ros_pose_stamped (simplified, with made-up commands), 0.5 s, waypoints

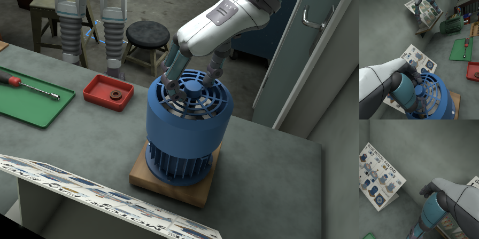R 682 -70 365, 0 0 -100, 100 0 0, 119, tips 21 -14 152, 30 130 154, 6 130 155. L 686 382 269, -1 -1 -100, -55 84 0, 46, tips 21 -25 153, 34 -91 154, 9 -92 154. Base. Camera 1102 328 621, -68 6 -73, -4 99 12
right_pose: {position: {x: 0.6823, y: -0.0699, z: 0.3646}, orientation: {x: -0.707, y: -0.707, z: 0.000, w: 0.000}}
right_gripper: {position: 0.1190}
right_thumb: {thumb_x: 0.0213, thumb_y: -0.0136, thumb_z: 0.1519}
right_index: {index_x: 0.0300, index_y: 0.1296, index_z: 0.1536}
right_middle: {middle_x: 0.0057, middle_y: 0.1303, middle_z: 0.1545}
left_pose: {position: {x: 0.6857, y: 0.3821, z: 0.2688}, orientation: {x: 0.286, y: -0.958, z: 0.004, w: 0.006}}
left_gripper: {position: 0.0459}
left_thumb: {thumb_x: 0.0212, thumb_y: -0.0250, thumb_z: 0.1529}
left_index: {index_x: 0.0338, index_y: -0.0907, index_z: 0.1541}
left_middle: {middle_x: 0.0091, middle_y: -0.0919, middle_z: 0.1541}
base: {forward: 0.0000, left: 0.0000, turn_left: 0.000}

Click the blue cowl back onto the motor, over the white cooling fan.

right_pose: {position: {x: 0.6825, y: -0.0698, z: 0.3643}, orientation: {x: -0.707, y: -0.707, z: 0.000, w: 0.000}}
right_index: {index_x: 0.0300, index_y: 0.1295, index_z: 0.1536}
right_middle: {middle_x: 0.0057, middle_y: 0.1302, middle_z: 0.1545}
left_pose: {position: {x: 0.6702, y: 0.3916, z: 0.3183}, orientation: {x: 0.286, y: -0.958, z: 0.004, w: 0.007}}
left_thumb: {thumb_x: 0.0213, thumb_y: -0.0248, thumb_z: 0.1526}
left_index: {index_x: 0.0335, index_y: -0.0909, index_z: 0.1541}
left_middle: {middle_x: 0.0091, middle_y: -0.0915, middle_z: 0.1541}
